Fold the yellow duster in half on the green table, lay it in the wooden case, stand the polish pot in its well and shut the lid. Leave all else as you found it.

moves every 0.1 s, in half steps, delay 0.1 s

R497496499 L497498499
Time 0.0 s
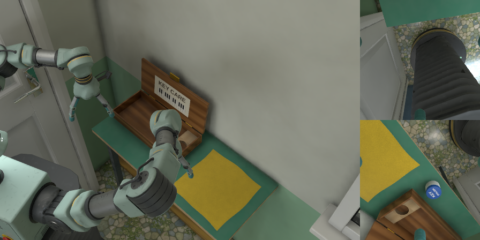C552 R489793433500600500408500538142t500418647i571541647m429541647e483713365 L418785491500600500592500462142t500582647i571459647m429459647e348734499

R498496496
R499498494500502500500
R504498487500506500500
R510500479501510502500e511518478
R516500469503514501500e515528468
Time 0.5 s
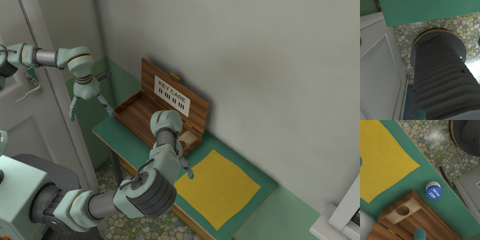C552 R490793431499600500409499540142t500418647i571541647m429541647e483714364 L418785492500600500592500462142t500582647i571459647m429459647e348734499

R518502461504518503500e520538456
R521506453502522504500e519544450
R521512449503524505500e522554446
R520520447502526508500e526566441
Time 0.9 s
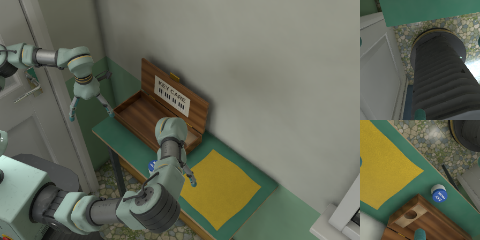C552 R493794425497600502413497550142t500418647i571541647m429541647e486720355 L418785491500600500592500462142t500582647i571459647m429459647e348734499

R517526446502528508500e529578442
R513534451501528511500e532590445
R507542456499528512500e534602453
R500548466500526513500e535608464
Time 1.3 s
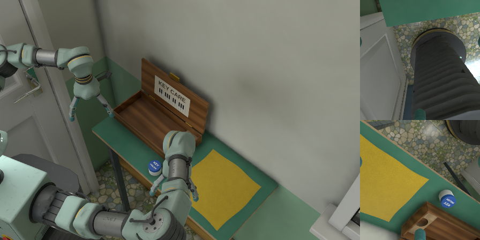C552 R496799417492600504422491562142t500418647i571541647m429541647e490734345 L418785491500600500592500462142t500582647i571459647m429459647e348734499

R495552478498526514500e538616478
R488554490498522514500e539618493
R480554506496520513500e542624507
R474552520497516511500e542622528
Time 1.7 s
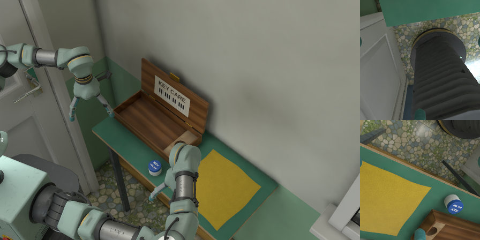C552 R495807415486599505431486571142t500418647i571541647m429541647e494747342 L418785491500600500592500462142t500582647i571459647m429459647e348734499

R468546534496512509500e542616546
R465538545494510505500e541606567
R461528556
R460518561493506499500e534580593 Le502502499
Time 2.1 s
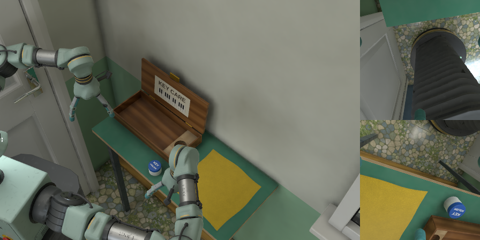C552 R491814420481598504437485576142t500418647i571541647m429541647e500765346 L418785491500600500592500462142t500582647i571459647m429459647e348734499

R458508567494504497500e531566599
R459498569494502492500e527548603
R459490569496502488500e520532604
R462484565497502486500e515518603
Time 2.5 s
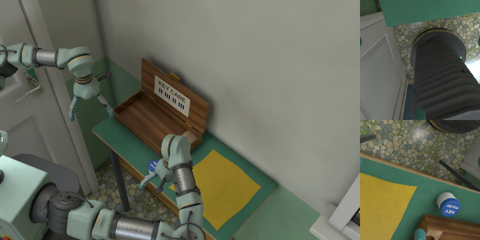C552 R485816430483599501438488578142t500418647i571541647m429541647e505776361 L418785492500600500592500462142t500582647i571459647m429459647e348734499

R463478560497502486500e510506598
R465474554499502485500e506496594
R468472548499502485500e504492581
R472472542499502485500e503486571
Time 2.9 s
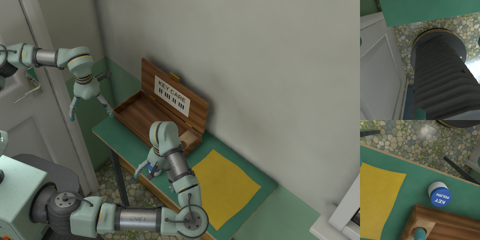C552 R480813440491600500439494579142t500418647i571541647m429541647e507778376 L418785492500600500592500462142t500582647i571459647m429459647e348734499

R476474533500502487500
R482478525501500488500
R487482518500500491500
R490488512
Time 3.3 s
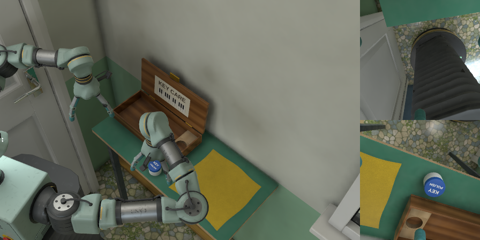C552 R477810446498600500439499579142t500418647i571541647m429541647e507775387 L418785491500600500592500462142t500582647i571459647m429459647e348735499

R494492505
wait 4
R495496498
R495494498
hold
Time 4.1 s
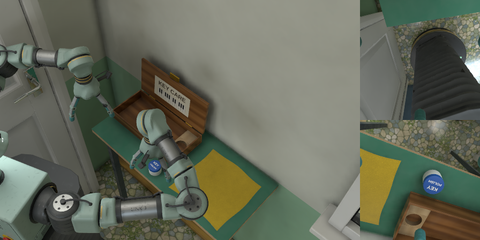C552 R476809446499600499439500579142t500418647i571541647m429541647e507774389 L418785491500600500592500462142t500582647i571459647m429459647e348735499

hold
hold
hold
R496498500t500508500i493496500m507496500 L496500497500492500500t500492500i493504500m507504500
R494498501t500512500i490494500m510494500 L496504497500482500500t500488500i489506500m511506500
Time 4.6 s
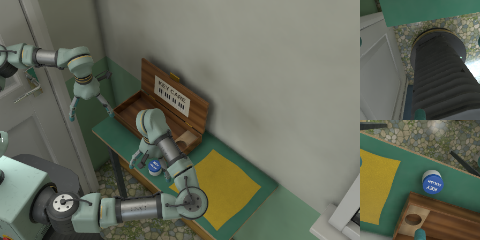C552 R476809446499600499439500579142t500418647i571541647m429541647e507774389 L418785491500600500592500462142t500582647i571459647m429459647e348735499

R491500505t500511500i490494500m510494500 L499510498500464500500t500489500i490506500m510506500
R490500507502500499500t500508499i491495499m509495499 L499516498500448500500t500491500i491505500m509505500
R487502509t500506500i491495500m509495500 L500522500500430500500t500494500i490506500m510506500
R486504512t500505500i491495500m509495500 L500526500502416499500t500495500i490506500m510506500
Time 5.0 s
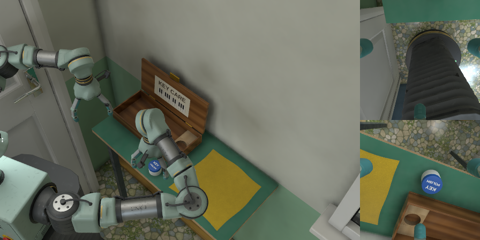C552 R475809447500600500439500579117t500432647i557533647m443533647e507775390 L418787491500600500598500480118t500567647i558467647m442467647e349737500

R484504513t500506500i490494500m510494500 L502528499502408499500t500495500i491505500m509505500
R484504513t500507500i490494500m510494500 L502530499500404500500t500493500i490506500m510506500
R484504513t500508500i490494500m510494500 L502530499500404500500t500492500i490506500m510506500
R484504513t500508500i490494500m510494500 L502532499500404500500t500492500i490506500m510506500
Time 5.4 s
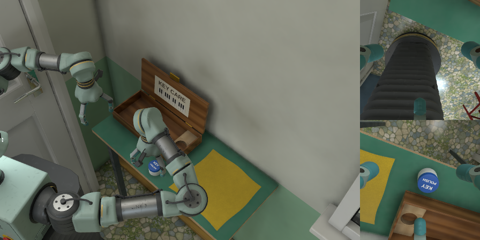C552 R473810449500600500439500579094t500440647i546526647m454526647e507775393 L419791492500600500596500529094t500560647i546474647m454474647e349741501

R482504514t500508500i490494500m510494500 L502530499500404500500t500492500i490506500m510506500e509542513
R482504514t500508500i490494500m510494500 L501530497500402500500t500491500i489506500m511506500e509544513
R482504514t500509500i490494500m510494500 L500530500500402500500t500492500i490506500m510506500e511544512
R484506513t500511500i495497500m505497500 L500532500500402500500t500489500i495503500m505503500e510544511
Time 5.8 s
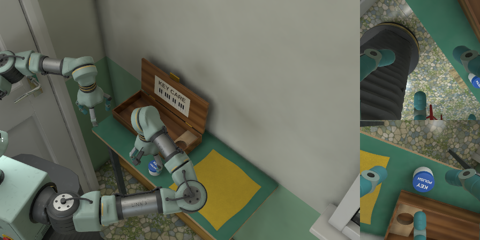C552 R471811451500600500439500579073t500449647i536520647m464520647e506776396 L419796492500600500574500568072t500551647i535480647m465480647e350746503

R484506513t500512500i496498500m504498500e496500518 L502532499500404500500t500488500i496502500m504502500e511544508
R484504513t500512500e498496517 L502530499502404499500t500488500e513544507
R484504513t500507498i488493496m512493496 L502530499502404499500t500493498i489506497m511506497
R482504514t500503500i499500500m501500500 L502530499500402500500t500497500i499500500m501500500
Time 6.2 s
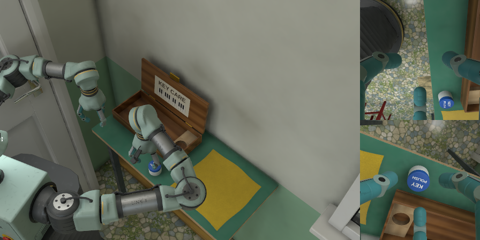C552 R469812454500600500439500579052t500465647i529517647m471517647e506776399 L420802492500600500523500597052t500536647i529483647m471483647e352754505

R482504514t500501500 L502530499500402500500t500498500i502499500m498499500
R484504513t500501501 L502532499500402500500
R484504513 L500530500500402500500t500499500
R484504513 L500530500500404500500
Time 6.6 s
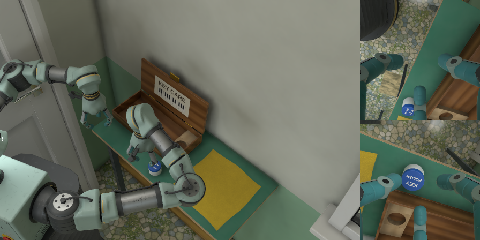C552 R467813456500600500439500579049t500467647i528516647m472516647e505776402 L421807492500600500471500596049t500533647i528484647m472484647e353761506

R482506514 L499530498500404500500
R484506513 L502530499500404500500
R484504513 L502528499500410500500
R487502509502500499500 L502524499500420500500
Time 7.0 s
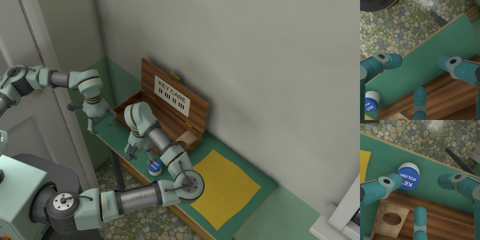C552 R465815459500600500439500579050t500467647i528517647m472517647e504777405 L421812492500600500428500569050t500533647i529483647m471483647e354767506

R488502508 L500518500500438500500
R491500505 L499512498500456500500
hold
L497502499500488500500
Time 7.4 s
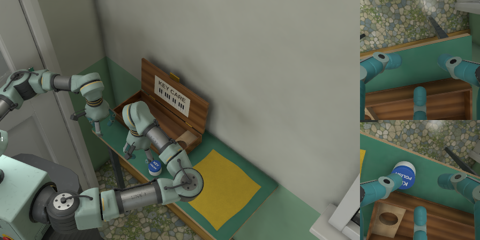C552 R463815460500600500439500579050t500467647i528517647m472517647e504778407 L421815492500600499409500541050t500533647i529483647m471483647e354771506

hold
hold
hold
hold
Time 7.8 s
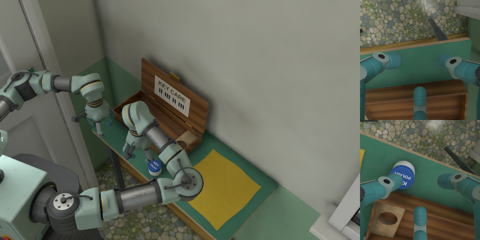C552 R463815460500600501439499579050t500467647i528517647m472517647e504778407 L421816492500600499408500538050t500533647i529483647m471483647e354771506

hold
L496496497
L494494497
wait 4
B500498500
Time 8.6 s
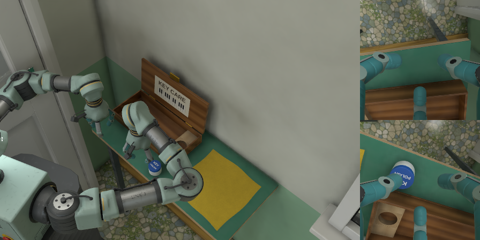C552 R463815460500600501439499579050t500467647i528517647m472517647e504778407 L421815492500600499408500538050t500533647i529483647m471483647e354771506

B501491498
L499498498 B503482496
B505471494
B507462493
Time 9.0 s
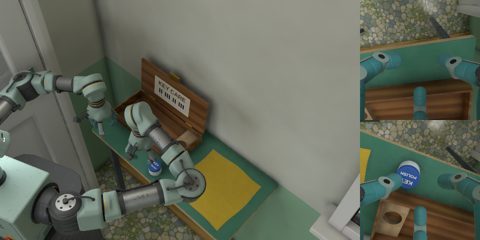C552 R467815458501600501439500580050t500467647i528517647m472517647e507778405 L425815491500600499408500539050t500533647i529483647m471483647e358771505

B508453491
B509446489
B509441488
B510437488
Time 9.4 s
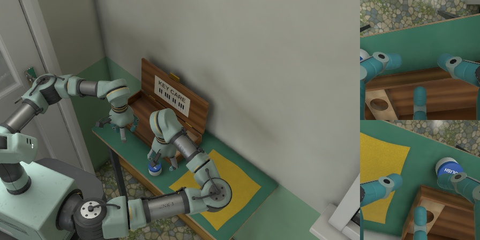C552 R493815450500600501442500581050t500467647i528517647m472517647e531778395 L452815483500600499409500542050t500533647i529483647m471483647e386771499

B511434487
B511433487
B510434487
B510437488
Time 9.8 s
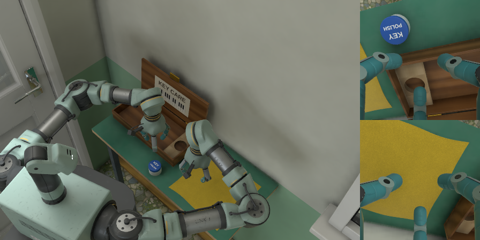C552 R518816440500600501445499583050t500467647i528517647m472517647e551778385 L478815474499600499410500545050t500533647i529483647m471483647e408771494

R493496499 L495496498502500499500 B510441488
B509446489
B508453491
B506461493
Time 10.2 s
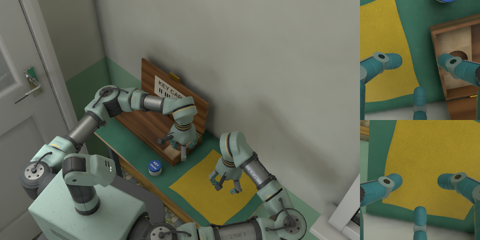C552 R543816429500600501447499585050t500467647i528517647m472517647e575778373 L504815465500600500412500547050t500533647i529483647m471483647e436771487

B505471494
B503480496
hold
hold
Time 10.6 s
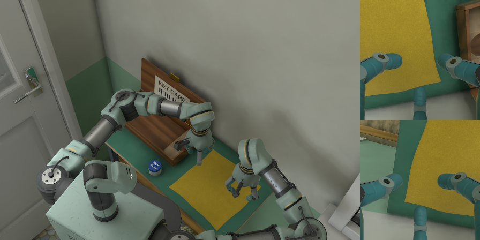C552 R554816424500600501449499586050t500467647i528517647m472517647e587778367 L516815460499600500413499549050t500533647i529483647m471483647e450771483

hold
hold
hold
hold
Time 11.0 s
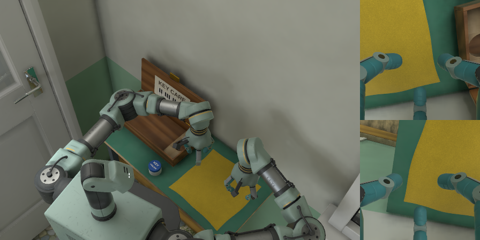C552 R553815424500600501449500586050t500467647i528517647m472517647e588778366 L515815461500600500413500549050t500533647i529483647m471483647e451771482

hold
hold
hold
R501502506 L501504506
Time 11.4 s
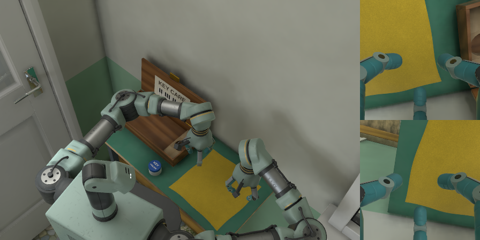C552 R554816424500600501449499586050t500467647i528517647m472517647e588778366 L516815460500600500413500549050t500533647i529483647m471483647e451771482

R509510513 L509510513
R520524526 L520524526
R529536539 L531536538
R538548552 L541550553
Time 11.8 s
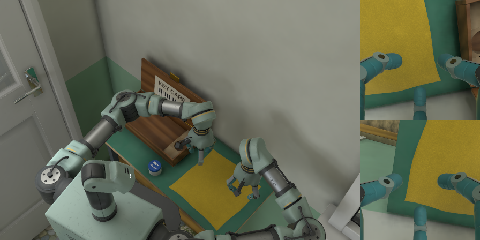C552 R556819427500600501449500586050t500467647i528517647m472517647e587779367 L518818463499600500413500549050t500533647i529483647m471483647e452772481

R545558565500502500500 L549558565
R548562567 L552562570
R548564567 L551566568501502497500
R544564558 L545564560
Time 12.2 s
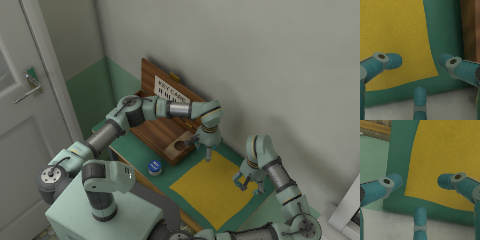C552 R564828437499600500449500586050t500467647i528517647m472517647e586784372 L527828474499600499413500549050t500533647i529483647m471483647e457777478

R534564548 L536564549
R521558532 L524558533
R512550519501500497500 L513550520
R505538509 L505538509
